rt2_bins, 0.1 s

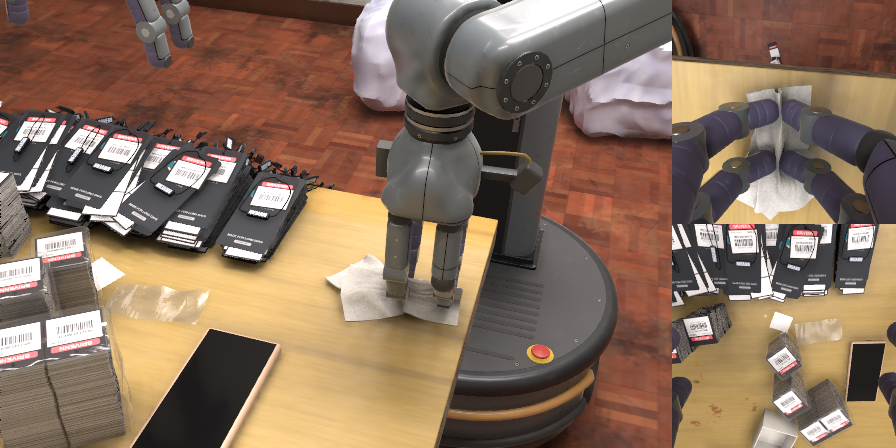R 694 -300 260, 0 0 -100, 0 100 0, 151, tips 22 -87 176, 22 87 176, -22 87 176, -22 -87 176. L 677 30 28, 0 0 -100, 100 6 0, 0, tips 22 6 176, 22 -13 176, -22 -14 175, -22 5 176. Camera 1292 136 547, -77 -25 -58, -31 95 0

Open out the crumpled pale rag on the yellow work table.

0 128 128 128 128 128 128 0 128 128 128 128 128 128 128 128 128 128 128 128 126 128 142 128 128 128 255 128 128 128 128 128 128 128 128 128 128 128 128
